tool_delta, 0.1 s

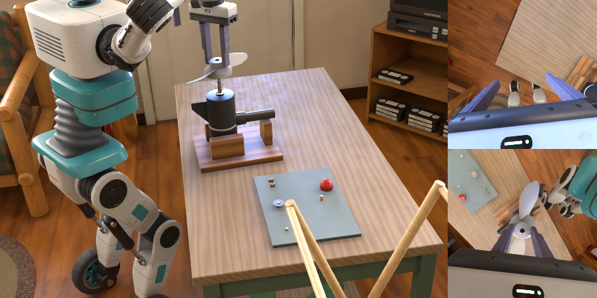R -67 617 1491, 0 100 0, -82 0 57, 47. L -169 644 1881, 0 100 0, 67 0 -74, 128. Base. Camera 924, -4 52 85, 100 8 0

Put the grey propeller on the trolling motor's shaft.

R501500504501500500494 L500500500 B500500500
